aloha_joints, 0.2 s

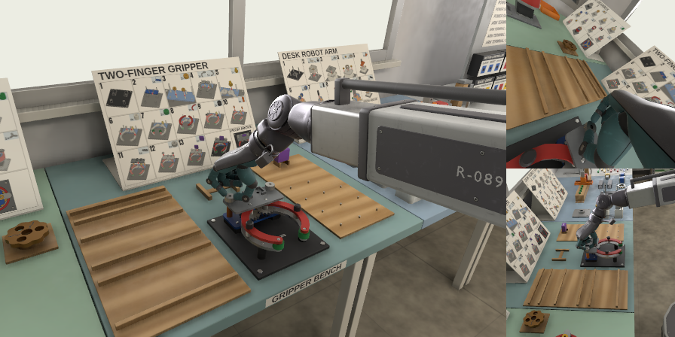R joints -1 78 90 27 -51 -48, 686 89 65, -1 1 -100, 80 60 0, 0, tips 17 33 104, 18 63 104, 7 33 78, -8 30 70, -17 31 63. Torso joints 637. Base. Camera 83 401 510, 75 -45 -48, -49 -87 5
[-0.016, 1.366, 0.090, 0.479, -0.883, -0.835, 0.00, 0.017, 0.033, 0.104, 0.018, 0.063, 0.104, 0.007, 0.033, 0.078, -0.008, 0.030, 0.070, -0.017, 0.031, 0.063, 0.637, 0.000, 0.000, 0.000]

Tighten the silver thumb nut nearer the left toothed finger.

[-0.093, 1.353, 0.065, 0.118, -0.713, -0.187, 0.01, 0.018, 0.040, 0.101, 0.019, 0.057, 0.102, 0.007, 0.033, 0.075, -0.008, 0.030, 0.067, -0.016, 0.031, 0.061, 0.637, 0.000, 0.000, 0.000]
